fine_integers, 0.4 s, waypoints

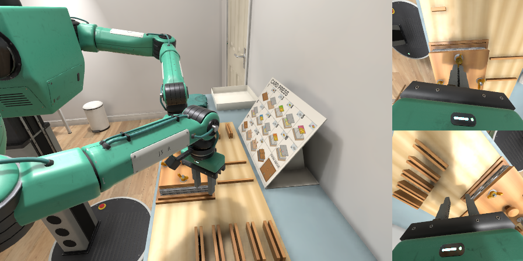R 588 -311 923, 0 0 -100, -76 65 0, 38. L 519 -87 915, 0 0 -100, 97 -23 0, 2. Base. Camera 575 -731 1360, 0 86 -51, 100 -5 -7
58813,-31144,92319,-13213,28462,3,3769,51887,-8656,91536,-24605,-19480,43,235,0,0,0

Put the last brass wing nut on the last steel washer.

58811,-31149,92317,-13213,28463,3,3769,51883,-8663,90703,-24602,-19476,38,0,0,1,1
